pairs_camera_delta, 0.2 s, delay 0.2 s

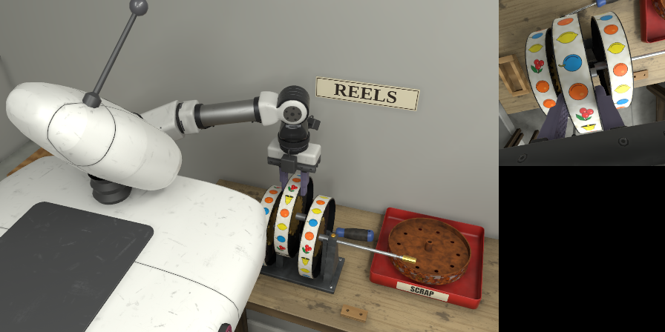R 106 51 1145, 6 79 61, 92 19 -34, 35. Base. Camera 1009, -6 -79 -60

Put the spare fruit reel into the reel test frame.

position x=+3 y=+33 z=+26 rotation rx=-0.1 ry=+0.0 rz=+0.0 grip=-10 | base forward=+0 left=+0 turn_left=+0.0
